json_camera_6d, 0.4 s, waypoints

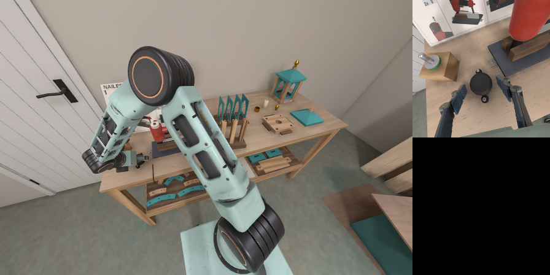R -353 111 703, -8 16 98, 99 -9 9, 82. Base. Camera 617, 0 -69 -72
{"arm": {"position": [-0.353, 0.111, 0.703], "rotation": [-0.108, -0.983, 0.147, 0.991, -0.095, 0.095], "gripper": 0.082}, "base": [0.000, 0.000, 0.000]}

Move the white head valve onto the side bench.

{"arm": {"position": [-0.334, -0.007, 0.602], "rotation": [-0.177, -0.973, 0.146, 0.977, -0.155, 0.149], "gripper": 0.082}, "base": [0.000, 0.000, 0.000]}
